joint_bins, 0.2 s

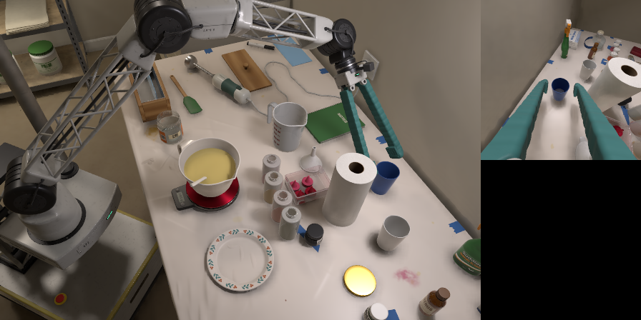R joints -40 42 69 -49 62 92, 1075 499 122, 61 -36 -71, -50 -86 0, 96. Torso joints 182. Camera 968 -380 1041, -26 58 -77, 91 40 0

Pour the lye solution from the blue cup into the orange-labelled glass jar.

130 132 131 125 122 133 129 128
